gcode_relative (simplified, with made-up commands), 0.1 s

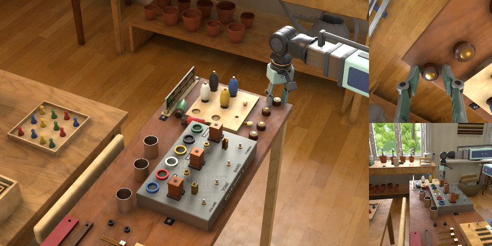R 565 -158 18, 0 0 -100, 71 70 0, 41. Base. Camera 132 1300 1204, 36 -67 -65, -89 -46 -1

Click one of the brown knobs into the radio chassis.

G91 G1 X0.0 Y0.0 Z0.0 A0.0 B0.0 C0.0 S0.7
